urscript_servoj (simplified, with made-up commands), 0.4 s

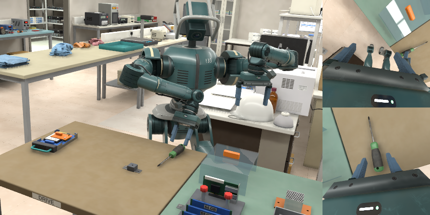R joints 95 24 -110 123 -116 100 -34, 394 -132 57, 39 -38 -84, -70 -71 -1, 55. L joints 109 29 -89 85 -74 102 -122, 487 126 258, 0 0 -100, 0 -100 0, 110. Torso joints 332. Base. Camera 1695 -521 640, -93 21 -31, 20 98 6
right: servoj([1.6501, 0.4241, -1.9181, 2.1545, -2.0187, 1.7379, -0.6008])
right: rq_move(127)
left: servoj([1.9090, 0.5119, -1.5542, 1.4890, -1.2877, 1.7739, -2.1315])
left: rq_move(0)
set_torso([0.332])
set_base([0.000, 0.000, 0.0000])

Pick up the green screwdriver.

right: servoj([1.6374, 0.4139, -1.9298, 2.1483, -2.0350, 1.7311, -0.6047])
left: servoj([1.9090, 0.5120, -1.5539, 1.4899, -1.2875, 1.7733, -2.1314])
